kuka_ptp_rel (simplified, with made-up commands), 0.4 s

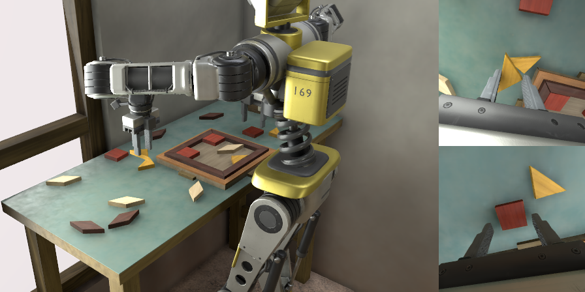R joints 88 80 -124 125 -113 62 -31, 287 -328 50, 0 0 -100, -99 13 0, 70. L joints 86 28 -110 95 -96 69 -113, 435 99 78, 0 0 -100, -5 -100 0, 37. Torso joints 463. Base. Camera -510 1144 782, 48 -75 -45, -84 -54 1

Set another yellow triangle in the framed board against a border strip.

L: PTP_REL {A1 -1.28, A2 -7.25, A3 -0.47, A4 10.15, A5 -5.30, A6 1.58, A7 17.38}
L: GRIP(0.0)
